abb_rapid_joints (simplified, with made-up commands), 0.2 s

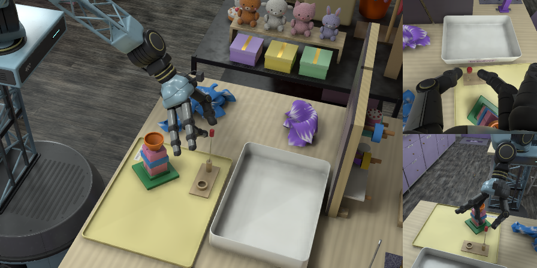R joints 54 39 51 119 61 -25 10, 788 -165 974, 66 -13 -74, -18 -98 1, 33, tips 0 -29 176, 30 124 157, 0 27 178, -30 125 157. Torso joints 482. Base. Camera 1040 -1297 2029, -17 71 -69, 97 25 2
MoveAbsJ [54.0,39.4,51.3,118.9,61.4,-25.3,10.1], v10, fine, tool0;
g_MoveTo 33.0;
Set_thumb [0.0,-28.9,176.3];
Set_index [30.3,124.2,157.5];
Set_middle [0.0,27.4,178.2];
Set_ring [-30.3,124.7,156.9];
Set_torso [482.1];
Set_base [0.0,0.0,0.0];

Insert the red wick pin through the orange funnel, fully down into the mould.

MoveAbsJ [53.4,42.0,51.1,117.9,58.5,-26.6,11.4], v100, fine, tool0;
g_MoveTo 23.1;
Set_thumb [0.0,-22.8,176.3];
Set_index [30.3,124.6,157.3];
Set_middle [0.0,22.4,178.2];
Set_ring [-30.3,125.1,157.0];
